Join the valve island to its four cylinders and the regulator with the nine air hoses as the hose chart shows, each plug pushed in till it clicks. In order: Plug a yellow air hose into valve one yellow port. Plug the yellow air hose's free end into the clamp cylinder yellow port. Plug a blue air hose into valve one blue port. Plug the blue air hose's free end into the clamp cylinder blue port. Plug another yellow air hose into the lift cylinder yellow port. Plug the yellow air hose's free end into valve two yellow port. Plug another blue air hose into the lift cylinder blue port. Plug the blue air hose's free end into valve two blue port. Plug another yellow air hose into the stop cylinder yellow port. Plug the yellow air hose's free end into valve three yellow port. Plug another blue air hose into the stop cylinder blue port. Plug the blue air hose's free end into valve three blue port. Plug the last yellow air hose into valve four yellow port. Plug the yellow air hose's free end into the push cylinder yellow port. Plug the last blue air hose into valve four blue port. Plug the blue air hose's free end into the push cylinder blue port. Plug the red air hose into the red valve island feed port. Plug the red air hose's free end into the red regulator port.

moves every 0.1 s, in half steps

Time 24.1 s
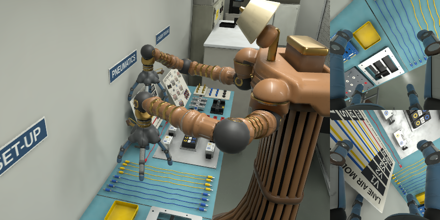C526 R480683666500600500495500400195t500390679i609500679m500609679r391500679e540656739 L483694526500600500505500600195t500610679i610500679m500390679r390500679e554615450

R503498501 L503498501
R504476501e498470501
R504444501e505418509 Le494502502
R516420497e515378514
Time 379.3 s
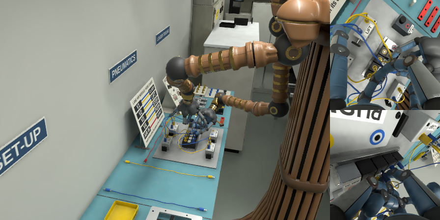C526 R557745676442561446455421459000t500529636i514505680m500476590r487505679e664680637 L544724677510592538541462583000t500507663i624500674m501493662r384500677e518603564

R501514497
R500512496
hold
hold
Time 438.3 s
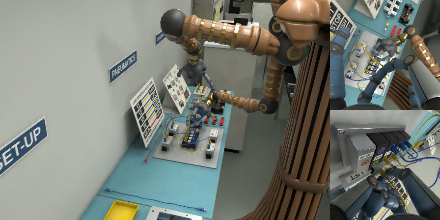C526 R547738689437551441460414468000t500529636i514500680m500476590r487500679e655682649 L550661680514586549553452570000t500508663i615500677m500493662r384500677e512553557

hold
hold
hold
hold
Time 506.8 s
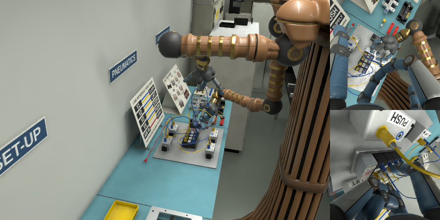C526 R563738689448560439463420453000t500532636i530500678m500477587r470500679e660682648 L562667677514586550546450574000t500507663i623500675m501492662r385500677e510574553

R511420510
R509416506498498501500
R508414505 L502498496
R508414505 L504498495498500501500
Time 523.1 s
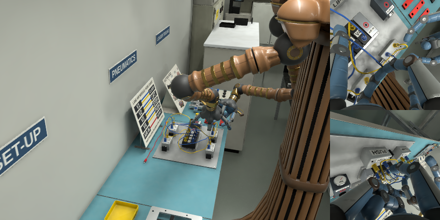C526 R595735693447560440462420453000t500532635i530500679m500477586r470500679e703668663 L578728670512589543524455586000t500507663i623500675m501492662r385500677e524620557

hold
hold
hold
hold
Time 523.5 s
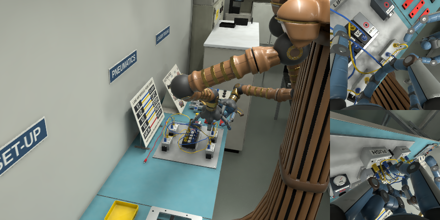C526 R595735693447560440462420453000t500532635i530500679m500477587r470500679e703668663 L578728670512589543524455586000t500507663i623500675m501492662r385500677e523620557

Lt500483493m499511497
Lt500493506m499484510
Lt500514504m499484510
Lt500514503m499485507
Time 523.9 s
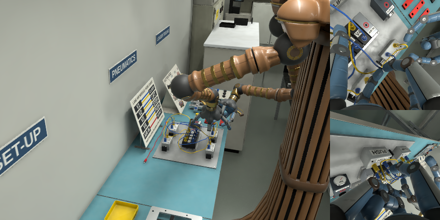C526 R595735693447560440462420453000t500532635i530500679m500477587r470500679e703668663 L578728670512589543524455586013t500511668i623500675m500478672r385500677e523620557

Lt500525513m500485506
Lt500536516m500486504
Lt500538514m500487503
Lt500538507m500487502
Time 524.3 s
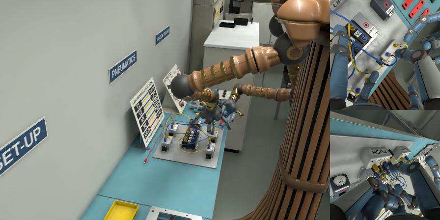C526 R595735693447560440462420453000t500532635i530500679m500477587r470500679e703668663 L578728670512589543524455586071t500553686i623500675m500462677r385500677e523620557

Lt500534501m500487502
Lt500532497m500487501
Lt500532494m500489500
Lt500531492m500493500
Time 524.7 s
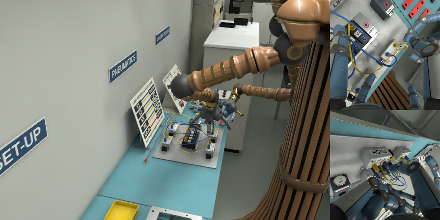C526 R595735693447560440462420453000t500532635i530500679m500477587r470500679e703668663 L578728670512589543524455586130t500597683i623500675m500447679r385500677e523620557

Ri509500500r492500499 Lt500525492
Ri510500500r490500500 Lt500517493
Ri519500505r481500505 Lt500511495
Ri519500505r481500505 Lt500506498
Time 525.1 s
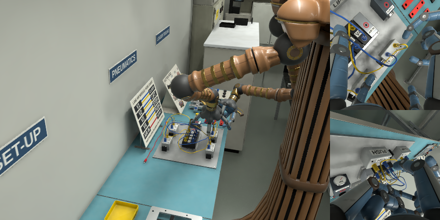C526 R595735693447560440462420453000t500532635i545500682m500477586r455500682e703668663 L578728670512589543524455586155t500620674i623500675m500445679r385500677e523620557

Ri519500504r481500504 Lt500501500
Ri520500502r480500502 Lt500497501
Ri520500501r480500501 Lt500495501
Ri520500500r480500500
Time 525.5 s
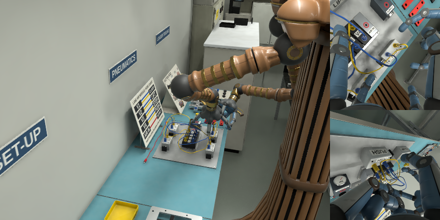C526 R595735693447560440462420453000t500532635i569500685m500477587r431500685e703668663 L578728670512589543524455586152t500617675i623500675m500445679r385500677e523620557

Ri520500499r480500499
Ri520500498r480500498
Ri518500497r482500497
Ri515500496r485500496
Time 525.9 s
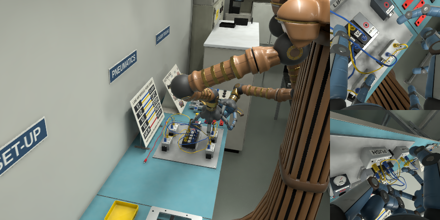C526 R595735693447560440462420453000t500532635i593500682m500477586r407500682e703668663 L578728670512589543524455586151t500616676i623500675m500445679r385500677e523620557

Ri511500496r488500496
R504494500 L501494497
R518480514 L501468497e489478502
R532464532 L501436497e479458501
